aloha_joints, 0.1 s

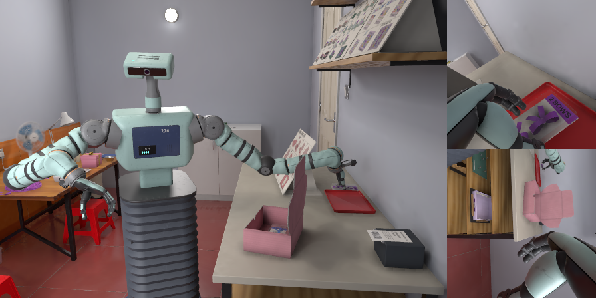R joints 27 63 -10 123 104 -75 -38, 464 -224 173, 54 2 -84, -3 100 0, 56, tips 13 5 105, 18 73 105, 4 74 105. L joints 14 48 57 62 15 -111 131, 191 831 71, 10 30 -95, 89 -45 -5, 51, tips 13 -7 105, 18 -70 106, 3 -70 106. Torso joints 225. Base. Camera 1534 -150 573, -94 28 -20, 29 96 -2
[0.248, 0.845, 0.993, 1.076, 0.258, -1.937, 2.284, 0.63, 0.013, -0.007, 0.105, 0.018, -0.070, 0.106, 0.003, -0.070, 0.106, 0.479, 1.105, -0.180, 2.148, 1.816, -1.314, -0.660, 0.69, 0.013, 0.005, 0.105, 0.018, 0.073, 0.105, 0.004, 0.074, 0.105, 0.225, 0.000, 0.000, 0.000]

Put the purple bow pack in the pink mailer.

[0.171, 0.732, 1.001, 1.362, 0.350, -1.972, 2.119, 0.44, 0.014, -0.027, 0.103, 0.018, -0.057, 0.105, 0.003, -0.062, 0.104, 0.479, 1.105, -0.180, 2.148, 1.816, -1.314, -0.660, 0.70, 0.013, 0.004, 0.105, 0.018, 0.073, 0.105, 0.004, 0.074, 0.105, 0.225, 0.000, 0.000, 0.000]
